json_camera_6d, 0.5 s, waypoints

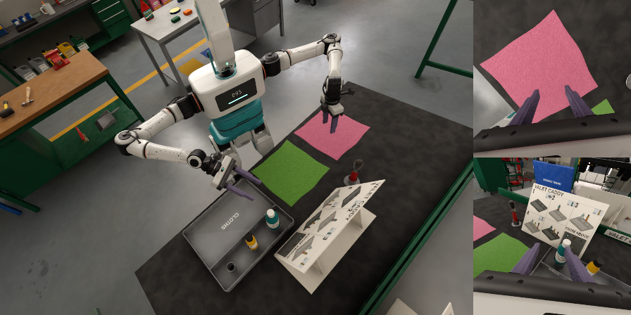R 71 128 929, 87 48 8, -39 80 -46, 65. L 475 -163 1200, 22 58 78, 25 74 -62, 66. Base. Camera 1044, -21 -57 -80
{"right": {"position": [0.071, 0.128, 0.929], "rotation": [0.290, -0.371, -0.882, -0.392, 0.795, -0.463], "gripper": 0.065}, "left": {"position": [0.475, -0.163, 1.200], "rotation": [0.942, -0.334, -0.018, 0.250, 0.739, -0.625], "gripper": 0.066}, "base": [0.000, 0.000, 0.000]}

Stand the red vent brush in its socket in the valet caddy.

{"right": {"position": [0.070, 0.129, 0.929], "rotation": [0.288, -0.371, -0.883, -0.393, 0.795, -0.462], "gripper": 0.065}, "left": {"position": [0.475, -0.162, 1.199], "rotation": [0.942, -0.335, -0.018, 0.251, 0.740, -0.624], "gripper": 0.066}, "base": [0.000, 0.000, 0.279]}
